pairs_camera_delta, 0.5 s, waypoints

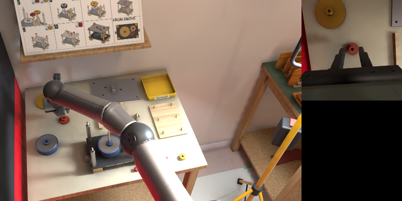R -358 42 1318, -15 33 93, 97 -15 21, 34. Base. Camera 1100, 6 -66 -74

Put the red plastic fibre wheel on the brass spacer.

position x=-3 y=+27 z=+39 rotation rx=+0.9 ry=-0.2 rz=+0.1
